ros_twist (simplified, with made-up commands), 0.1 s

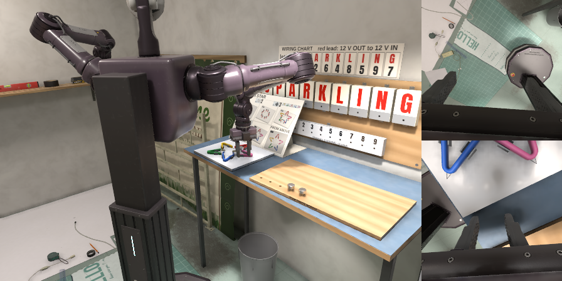R 367 -232 75, 0 0 -100, 61 -79 0, 40. L 327 462 331, 0 0 -100, 0 -100 0, 110. Base. Camera -777 -601 571, 86 40 -33, 40 -91 -5

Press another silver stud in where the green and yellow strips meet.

right_twist: {linear: {x: -0.141, y: -0.200, z: 0.000}, angular: {x: 0.00, y: 0.00, z: 0.00}}
right_gripper: {position: 0.040}
left_twist: {linear: {x: 0.000, y: 0.000, z: 0.000}, angular: {x: 0.00, y: 0.00, z: 0.00}}
left_gripper: {position: 0.110}
cmd_vel: {linear: {x: 0.000, y: 0.000}, angular: {z: 0.00}}
